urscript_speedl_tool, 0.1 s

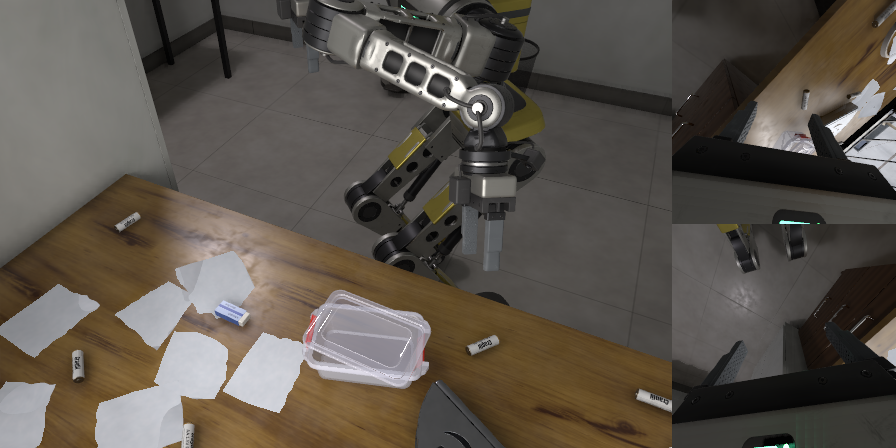R -74 453 1014, 0 100 0, 30 0 -95, 110. L 194 557 550, -1 88 -48, 14 -47 -87, 72. Camera 1007, -2 67 74, 100 3 0

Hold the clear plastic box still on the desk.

speedl(in_tool([0.000, -0.001, 0.000, 0.00, 0.00, 0.00]), a=5) # right
rq_move(0) # right
speedl(in_tool([-0.083, 0.002, 0.001, -0.59, -0.11, 0.19]), a=5) # left
rq_move(109) # left
